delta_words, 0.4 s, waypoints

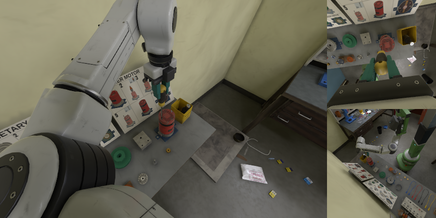R -9 306 319, 0 100 0, 73 0 69, 31. Base. Head -6 52. Camera 650, 0 79 62, 100 0 0

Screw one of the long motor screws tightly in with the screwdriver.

R up 9 cw 27 close 9 B500500500
